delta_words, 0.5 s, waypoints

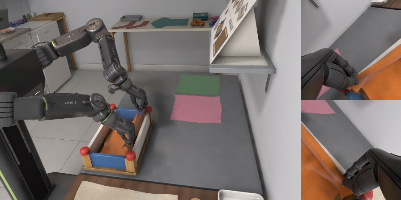R -128 605 704, 3 100 0, 100 -3 -3, 0, tips 14 29 103, 18 40 105, 3 38 105, -10 38 102, -23 40 92. L -89 590 893, 3 100 0, -98 3 20, 0, tips 13 -33 105, 18 -43 106, 3 -44 105, -10 -39 102, -23 -40 92. Base. Camera 713, -4 52 85, 100 7 0

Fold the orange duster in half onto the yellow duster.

R left 25 down 10 away 5 cw 1 tipright 5t503526488i497483491m501493496r500500500l500501500 L left 25 down 20 away 5t504469483i498518491m501508497r500500500l500500500 B500500500
